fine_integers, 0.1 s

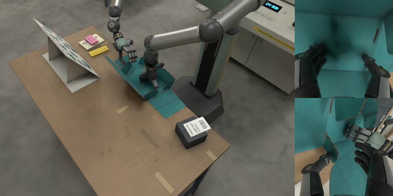R 583 -131 92, 16 81 -57, -37 58 73, 58, tips 0 -39 145, 23 36 146, 0 36 146, -23 36 147. L 561 42 20, 0 -1 -100, 9 100 -1, 95, tips 0 58 145, 23 -56 147, 0 -55 147, -23 -56 147. Base. Camera 1144 722 1053, -39 -47 -79, -78 63 1
58337,-13087,9179,-3767,25063,12552,5768,0,-3933,14471,2303,3577,14628,0,3605,14638,-2303,3571,14657,56079,4176,1964,1376,31357,-125,9531,0,5803,14508,2303,-5619,14667,0,-5497,14655,-2303,-5584,14685,0,0,0

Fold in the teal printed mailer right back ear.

58564,-9725,9373,-1211,25417,12220,5516,0,-3633,14471,2303,3648,14661,0,3673,14671,-2303,3642,14690,56000,4257,884,1358,31420,-41,8067,0,5320,14514,2303,-5452,14748,0,-5594,14639,-2303,-5730,14671,14,6,-1
